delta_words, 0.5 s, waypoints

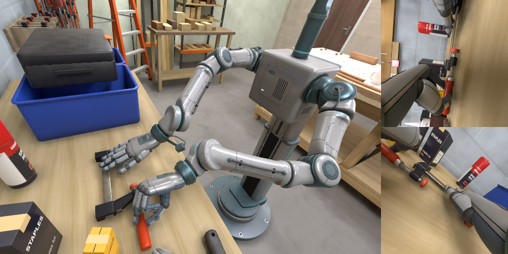R -140 493 385, -21 97 -10, -89 -23 -40, 27, tips 55 104 75, 27 141 91, 5 150 96, -18 142 92, -40 120 81. L -73 450 200, -23 68 -69, 95 32 0, 0, tips 16 -34 119, 15 -65 123, 7 -35 83, -9 -31 76, -18 -31 67. Camera 470, 6 61 79, 100 -9 0

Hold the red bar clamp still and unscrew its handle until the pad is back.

R right 1 down 3 tipright 1 close 3t500500500i500500500m500494507r500500500l501500500 L left 2 down 2 near 5 tipaway 10 ccw 1 tipright 22 close 1t502476489i507537484m500503492r500502493l501501492
